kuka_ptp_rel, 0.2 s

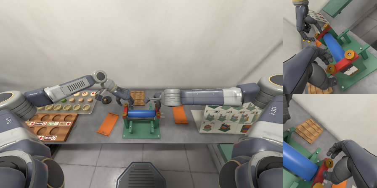R joints 38 95 -107 114 49 -65 85, 469 -101 1018, -1 -1 -100, 100 9 -1, 41, tips 14 20 124, 23 76 125, 5 76 125, -10 42 60, -22 40 54. L joints 44 85 -96 85 118 -63 -63, 470 106 1019, 0 0 -100, 9 100 0, 41, tips 15 -19 124, 23 -75 125, 6 -75 125, -10 -40 66, -21 -39 59. Torso joints 664. Base. Head 0 48. Camera 113 1 1524, 67 0 -75, 0 -100 0

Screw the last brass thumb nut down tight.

R: PTP_REL {A1 5.23, A2 2.32, A3 -2.14, A4 -1.65, A5 6.79, A6 16.78, A7 -21.69}
R: SET_index({index_x -0.3, index_y -0.9, index_z -0.6})
R: SET_ring({ring_x 0.1, ring_y 0.8, ring_z 0.2})
R: SET_little({little_x -1.1, little_y 0.9, little_z -0.1})
L: PTP_REL {A1 0.01, A2 -0.32, A3 -0.20, A4 -0.19, A5 -0.14, A6 0.12, A7 -0.29}
L: GRIP(41.1)
SET_torso({t1 2.5})
